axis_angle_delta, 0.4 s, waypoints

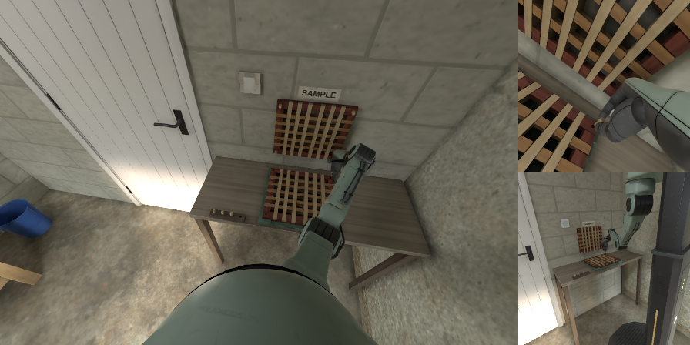R 738 -348 86, 1 1 -100, 99 -15 1, 0, tips 19 42 148, 22 69 150, 8 54 75, -14 51 68. Base. Head 1 49. Camera 108 1 796, 65 1 -76, 2 -100 0

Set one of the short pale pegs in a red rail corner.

position: 0.2 -0.1 -0.8; rotation: -0.63 -0.66 -0.40 0.7; gripper: 0.0; thumb: 0.2 1.2 -0.4; index: 0.2 -1.1 -0.4; middle: 0.0 0.0 0.0; ring: 0.0 0.0 0.0
base: 0.0 0.0 0.0
head: 0.0 0.2
